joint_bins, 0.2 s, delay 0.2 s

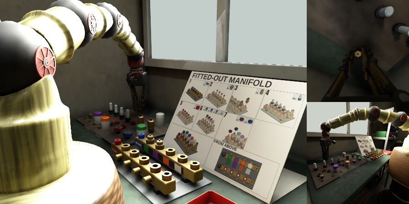R joints -60 70 2 39 -1 62 11, 477 758 905, 7 9 -99, -76 65 1, 20. Torso joints 263. Base. Camera 104 -442 1215, 34 91 -22, 93 -36 -3

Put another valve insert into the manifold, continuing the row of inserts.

132 96 142 164 128 112 119 29 128 128 128 128
